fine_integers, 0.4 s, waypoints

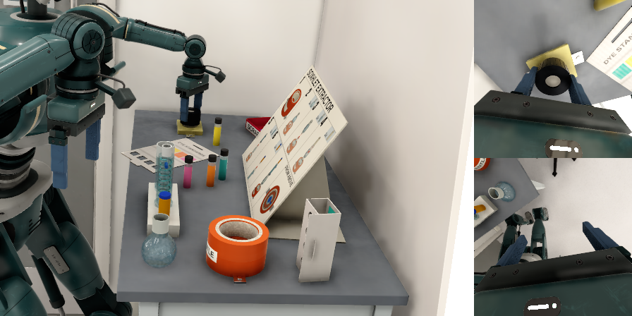R 249 -302 1108, -1 -1 -100, 0 -100 1, 110. L 212 595 900, 0 0 -100, -31 -95 0, 59. Base. Camera 639 -1169 1539, -14 91 -39, 98 19 10
24920,-30164,110762,31356,-8,-89,11000,21153,59506,89954,31019,-4908,65,5894,0,0,0

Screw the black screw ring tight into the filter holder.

24928,-30177,110765,31357,-7,-91,11000,21146,59510,89954,31076,-4558,61,7636,-16,9,1
